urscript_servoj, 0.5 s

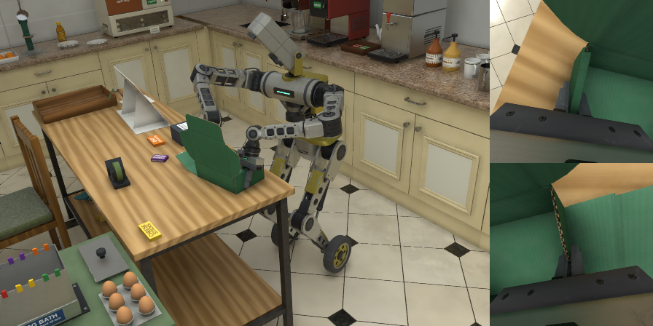R joints 111 20 -123 89 -78 62 -115, 507 -91 825, 18 -1 -98, -3 -100 0, 3. L joints 91 36 -97 95 -109 72 -118, 541 140 823, 38 -1 -92, -4 -100 0, 9. Torso joints 291. Base. Camera 1685 1322 1781, -62 -63 -46, -68 73 -8
servoj([1.9368, 0.3509, -2.1455, 1.5596, -1.3598, 1.0796, -2.0116]) # right
rq_move(248) # right
servoj([1.5841, 0.6221, -1.6902, 1.6619, -1.9097, 1.2626, -2.0663]) # left
rq_move(233) # left
set_torso([0.291])
set_base([0.000, 0.000, 0.0000])

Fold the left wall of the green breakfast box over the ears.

servoj([1.9116, 0.3460, -2.1604, 1.5519, -1.3770, 1.0561, -2.0095]) # right
rq_move(254) # right
servoj([1.5536, 0.6170, -1.7097, 1.6481, -1.9304, 1.2352, -2.0596]) # left
rq_move(238) # left
set_torso([0.289])
set_base([0.000, 0.000, 0.0002])
